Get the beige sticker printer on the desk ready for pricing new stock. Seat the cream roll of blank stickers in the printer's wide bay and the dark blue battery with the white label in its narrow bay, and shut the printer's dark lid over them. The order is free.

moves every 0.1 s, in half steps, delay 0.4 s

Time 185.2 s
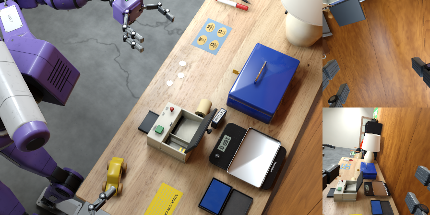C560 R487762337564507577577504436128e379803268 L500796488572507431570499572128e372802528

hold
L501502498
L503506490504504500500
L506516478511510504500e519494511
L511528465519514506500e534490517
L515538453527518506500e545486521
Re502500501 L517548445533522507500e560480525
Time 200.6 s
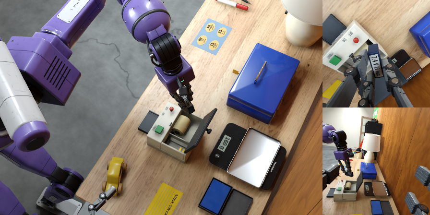C560 R487762337564507577577504436128e379803268 L517824441524597491580486558021e463769520

L489516459489474507500
L494512474493482505500
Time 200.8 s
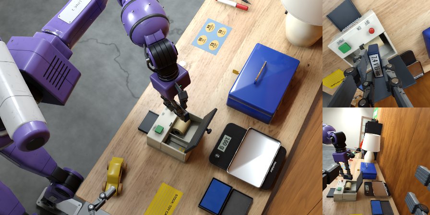C560 R487762337564507577576504436128e379803268 L514826434520597486570495571021e466768518

L498506487
L499500497498498499500
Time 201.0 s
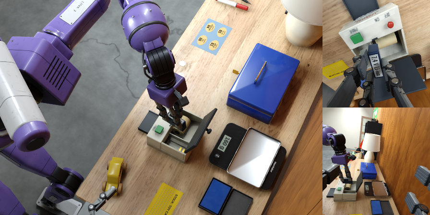C560 R487762337564507577576504436128e379803268 L511828428519597483559503581021e468766516

L500498500498500499500
hold
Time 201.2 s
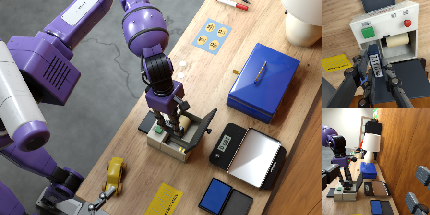C560 R487762337564507577576504436128e379803268 L510830424518596481551507586021e470765514

L503502499
L509512496502500504500
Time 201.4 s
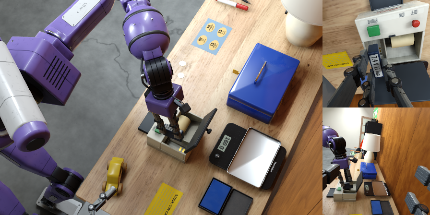C560 R487762337564507577576504436128e379803268 L510831423518596480549508587021e470765514

L516524493502500508500
L517530491502500508500
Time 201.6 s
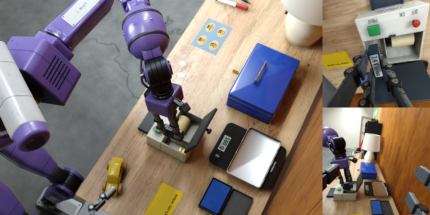C560 R487762337564507577576504436128e379803268 L510830423519596480549509587021e470765514

L513534494501502505500
L508534498501502503500
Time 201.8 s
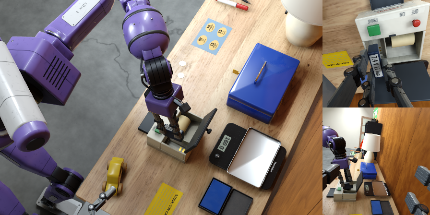C560 R487762337564507577576504436128e379803268 L510831423518596480549509587021e471765513

L503534499499500502500
L500530500
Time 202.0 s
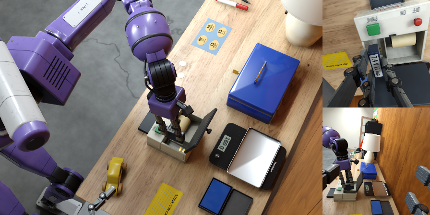C560 R487762337564507577576504436128e379803268 L512834422514597481549510587021e473763510

L500524500
L500516500
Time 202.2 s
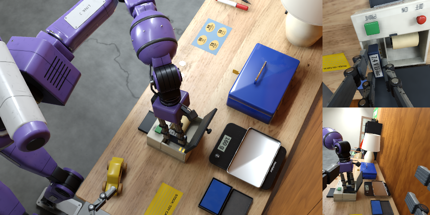C560 R487762337564507577576504436128e379803268 L514838421512598482549510587021e475763509

L500510500
L499508502
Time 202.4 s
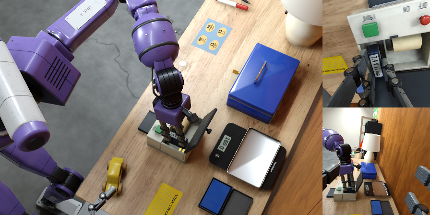C560 R487762337564507577576504436128e379803268 L514842421512598481549511587021e475763508

L499506502
L499506502502500501500
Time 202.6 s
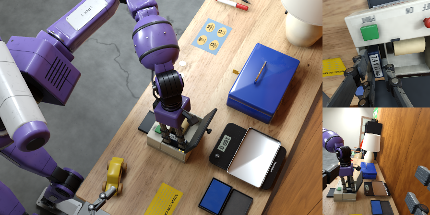C560 R487762337564507577576504436128e379803268 L514845421512598481549511587021e476762508

L497506501503500502500
L501506498503500502500
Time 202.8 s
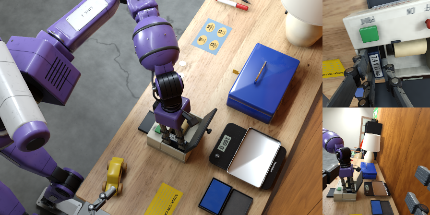C560 R487762337564507577576504436128e379803268 L514846421512598481549511587021e476763507

L502506497502500504500
L501504498502500504500
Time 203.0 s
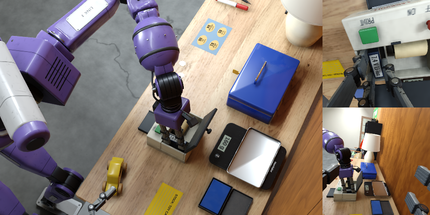C560 R487762337564507577576504436128e379803268 L514846421512598481549511587021e476762507

hold
hold
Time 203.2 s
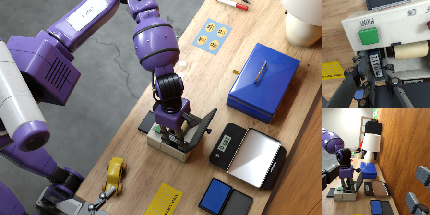C560 R487762337564507577576504436128e379803268 L514847421511598483549510587021e477762506

L500500500
L502502501501500503500
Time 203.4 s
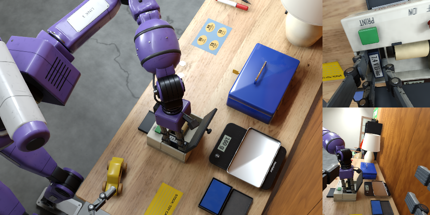C560 R487762337564507577576504436128e379803268 L514848421509598484549510587021e478762505

L502504501
L503504499501500503510
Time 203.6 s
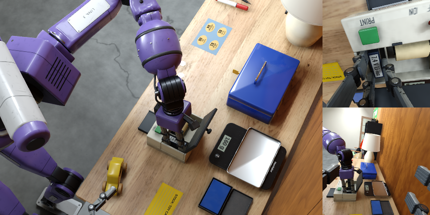C560 R487762337564507577577504436128e379803268 L514848421509598484549509587021e478762505

L500502500501500503504
hold
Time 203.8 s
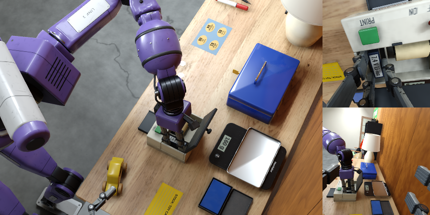C560 R487762337564507577576504436128e379803268 L514848421508598484549510587021e478761504

hold
hold
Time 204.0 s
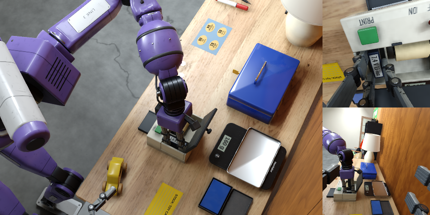C560 R487762337564507577576504436128e379803268 L514848421507599484549510587021e478761504

hold
hold
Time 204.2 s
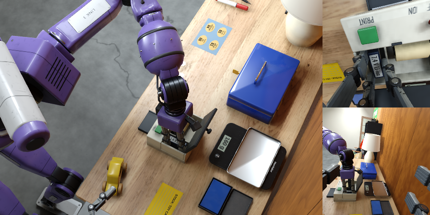C560 R487762337564507577576504436128e379803268 L514848421506599484549511587021e478761504

hold
L502498501500500500504
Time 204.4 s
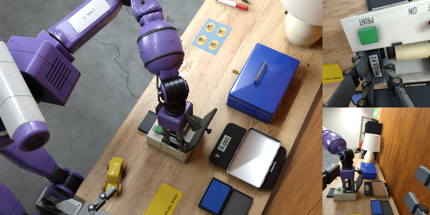C560 R487762337564507577577504436128e379803268 L514848421506599484549511587025e478761504

hold
L501494503
L501490503
L499480502
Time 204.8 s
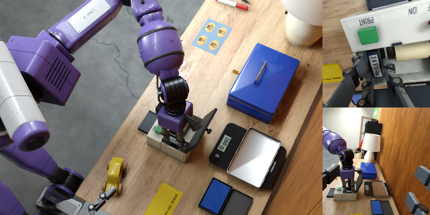C560 R487762337564507577577504436128e379803268 L514848421506599484549511587025e478761504

L498470503
L493456508500502500500
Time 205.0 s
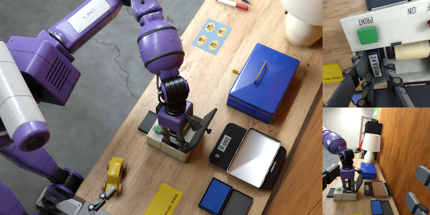C560 R487762337564507577577504436128e379803268 L514848421506599484549511587029e478761504

L491442508501506498500
L499432506500522496500
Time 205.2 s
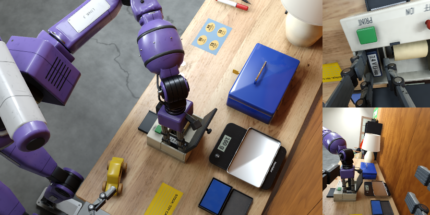C560 R487762337564507577577504436128e379803268 L514847421506599484549511587029e478761505

L510430506501538494503
L519436506503546490500
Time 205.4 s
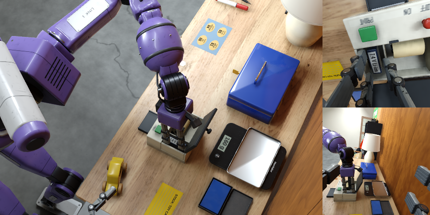C560 R487762336564507577577504436128e379803268 L514843422506599484549511587029e476762507

L525442505504548489500
L530450508504546489500
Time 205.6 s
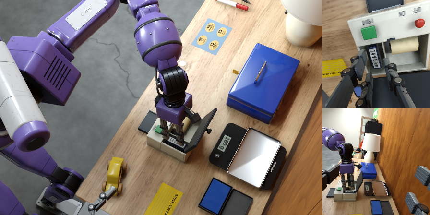C560 R487762337564507577577504436128e379803268 L513836423507598484553510584029e474763509

L534456508504546489500
L538466510505546487500
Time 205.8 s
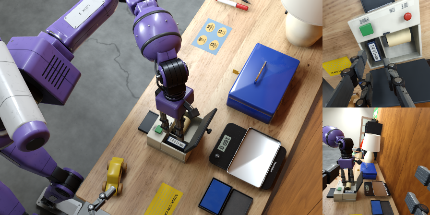C560 R487762337564507577577504436128e379803268 L515828423507598483566508575029e473763510

L540472511505546487500
L539478513504546489500
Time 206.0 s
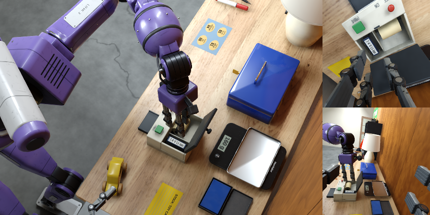C560 R487762337564507577577504436128e379803268 L517821424509598483579503561032e474762510

L540484511501548489500
L540490511499548493500
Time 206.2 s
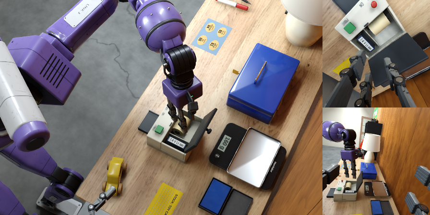C560 R487762337564507577577504436128e379803268 L521817425510598483589499546032e474762509

L538494510499548497500
L536498509498548499500
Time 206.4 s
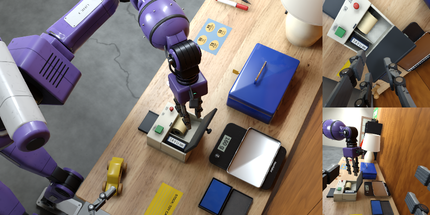C560 R487762337564507577576504436128e379803268 L526814427512598482595494529032e474761509

L530504508496546502500
L526508508495546504500
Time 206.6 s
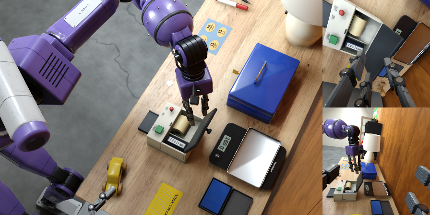C560 R487762337564507577576504436128e379803268 L530812428512597480599490511032e475761508

L519512506494546503500
L514512503494538503500
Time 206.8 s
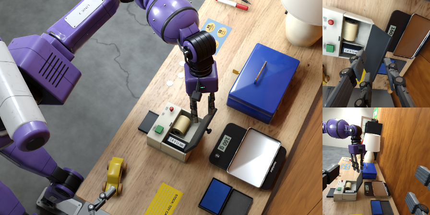C560 R487762337564507577576504436128e379803268 L535812429508597478599490492032e476760506

L508510502496526500500
L503504502498514499500
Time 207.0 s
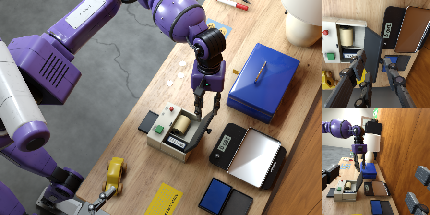C560 R487762337564507577576504436128e379803268 L538812430502597475596491475032e477759504

hold
hold
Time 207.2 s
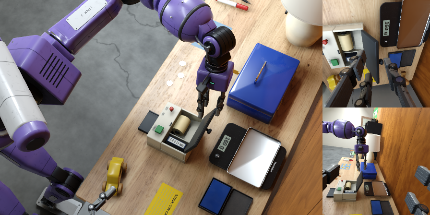C560 R487762337564507577576504436128e379803268 L540814430496596473591492459032e479758502

hold
L500516500
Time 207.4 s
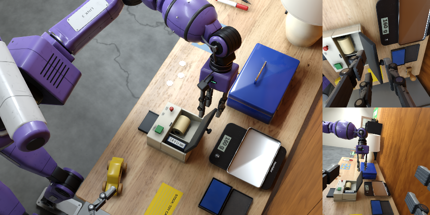C560 R487762336564507577576504436128e379803268 L540815431494596472587491452032e479758501

L499534502
L498544503
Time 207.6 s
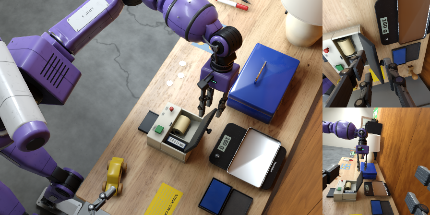C560 R487762337564507577576504436128e379803268 L540815431494596472587491451032e479758501

L495540504498500499500
L482520511495500493500
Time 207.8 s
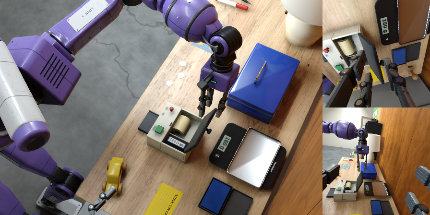C560 R487762337564507577577504436128e379803268 L540816431494596472587491451032e479758501

L468500521491500483500
L457492526487500479500
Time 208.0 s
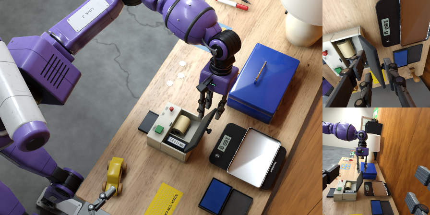C560 R487762337564507577577504436128e379803268 L540821431494596472587492451032e479758502

L453496526485500478500
L453504526486500476500
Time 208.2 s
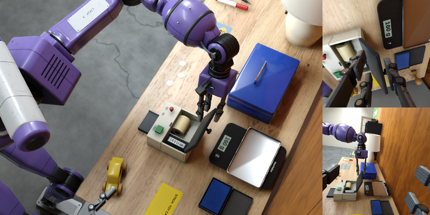C560 R487763336564507577577504436128e379803268 L539824432496596471587489451032e477760505

L455514527486500476500e418562564
L459524527486500476500e417558552
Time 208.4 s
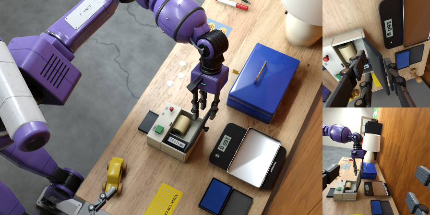C560 R487762337564507577577504436128e379803268 L534823435504594466585479452032e470767514

L463532525488500477500
L469540519487500479500
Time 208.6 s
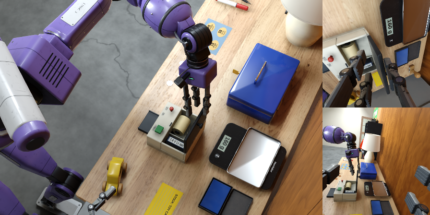C560 R487762336564507577577504436128e379803268 L529823438513591461583468453032e462775522

L473544515486500480500
L480538511489502482500
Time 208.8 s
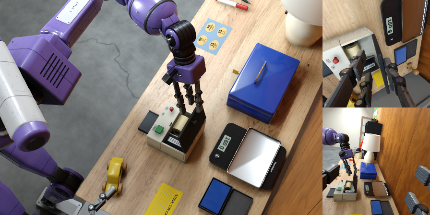C560 R487762337564507577577504436128e379803268 L524826441522587457579458456032e452781528

L486532508492500486500
L487526506493500492500
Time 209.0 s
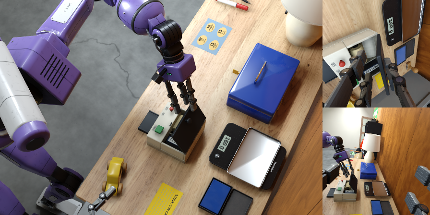C560 R487762337564507577577504436128e379803268 L520830443530583452575449458032e443788532

L487520506497500494500
L486510508
